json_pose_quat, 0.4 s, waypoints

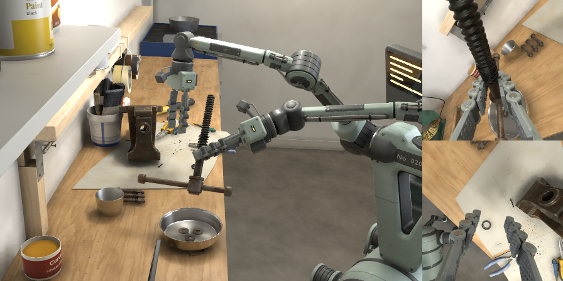R 538 -560 156, 12 4 -99, -18 -98 -6, 46. L 669 -320 181, 76 -51 -40, -64 -50 -59, 18. Camera 1445 455 678, -67 -64 -39, -71 71 5
{"right": {"position": [0.538, -0.560, 0.156], "rotation": [0.027, -0.994, 0.091, -0.059], "gripper": 0.046}, "left": {"position": [0.669, -0.320, 0.181], "rotation": [0.028, -0.670, 0.500, -0.549], "gripper": 0.018}}

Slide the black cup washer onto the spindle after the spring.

{"right": {"position": [0.529, -0.596, 0.079], "rotation": [0.002, -0.988, 0.157, -0.001]}, "left": {"position": [0.669, -0.319, 0.184], "rotation": [0.029, -0.667, 0.499, -0.552], "gripper": 0.000}}
